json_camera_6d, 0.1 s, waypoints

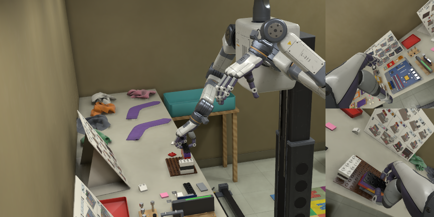R 110 195 2005, 7 94 34, -99 11 -9, 16, tips 17 25 107, 17 67 108, 6 45 63, -10 43 56, -22 42 51. L 230 -36 1269, 7 94 34, 98 -12 14, 96, tips 15 12 123, 21 -106 124, 4 -106 125, -13 -107 122, -28 -104 102. Base. Camera 948, -7 -94 -34
{"right": {"position": [0.110, 0.195, 2.005], "rotation": [0.123, 0.329, -0.936, -0.990, 0.107, -0.093], "gripper": 0.016, "thumb": [0.017, 0.025, 0.107], "index": [0.017, 0.067, 0.108], "middle": [0.006, 0.045, 0.063], "ring": [-0.010, 0.043, 0.056], "little": [-0.022, 0.042, 0.051]}, "left": {"position": [0.230, -0.036, 1.269], "rotation": [-0.169, -0.323, 0.931, 0.983, -0.121, 0.136], "gripper": 0.096, "thumb": [0.015, 0.012, 0.123], "index": [0.021, -0.106, 0.124], "middle": [0.004, -0.106, 0.125], "ring": [-0.013, -0.107, 0.122], "little": [-0.028, -0.104, 0.102]}, "base": [0.000, 0.000, 0.000]}

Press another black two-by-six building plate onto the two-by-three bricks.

{"right": {"position": [0.110, 0.193, 2.004], "rotation": [0.133, 0.328, -0.935, -0.989, 0.110, -0.102], "gripper": 0.022, "thumb": [0.017, 0.020, 0.108], "index": [0.017, 0.071, 0.108], "middle": [0.006, 0.045, 0.064], "ring": [-0.010, 0.042, 0.056], "little": [-0.022, 0.041, 0.052]}, "left": {"position": [0.231, -0.035, 1.269], "rotation": [-0.169, -0.322, 0.931, 0.983, -0.121, 0.136], "gripper": 0.096, "thumb": [0.015, 0.012, 0.123], "index": [0.021, -0.106, 0.124], "middle": [0.004, -0.106, 0.125], "ring": [-0.013, -0.107, 0.122], "little": [-0.028, -0.104, 0.102]}, "base": [0.000, 0.000, 0.000]}
